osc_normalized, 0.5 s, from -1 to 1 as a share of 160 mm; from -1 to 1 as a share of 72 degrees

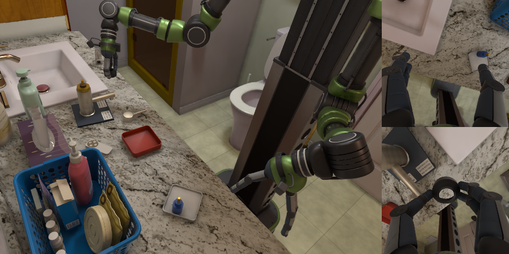R 476 -524 136, -1 -2 -100, -63 -78 2, 43, tips 0 -30 144, 12 31 146, -12 29 146. L 479 299 215, 34 0 -94, 24 -97 9, 126, tips 0 75 145, 12 -74 147, -12 -74 147. Base. Camera 885 431 776, -52 -53 -67, -78 61 13

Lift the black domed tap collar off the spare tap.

[-0.143, -0.063, -0.560, 0.000, 0.000, 0.000, 0.54, 0.000, 0.000, 0.000, 0.000, 0.000, 0.000, 0.000, 0.000, 0.000, 0.000, 0.000, 0.000, 0.000, 0.000, 0.000, -1.00, 0.000, 0.000, 0.000, 0.000, 0.000, 0.000, 0.000, 0.000, 0.000, 0.000, 0.000, 0.000]
